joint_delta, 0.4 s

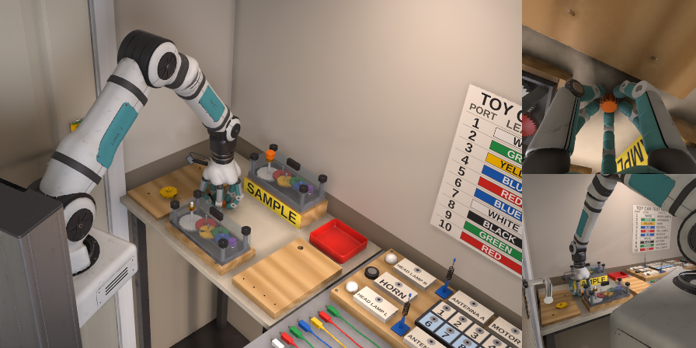R joints 6 45 97 0 39 43, 618 -54 815, 0 0 -100, 66 -75 0, 33, tips 0 -25 146, 23 -7 146, 14 20 146, -15 20 146, -23 -8 146. Torso joints 667. Base. Camera -640 -737 1928, 75 34 -58, 45 -89 7

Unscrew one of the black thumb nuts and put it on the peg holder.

R500492502500506500501t500499500i501499501m501501500r500500501l499500500
